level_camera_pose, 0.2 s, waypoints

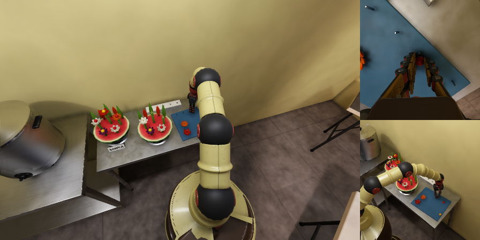R 106 945 800, 0 100 0, 38 0 92, 19. Camera 983, 0 81 59, 100 0 0
R526736450500600500538500592019

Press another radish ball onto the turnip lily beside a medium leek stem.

R526736450500600500539500592000
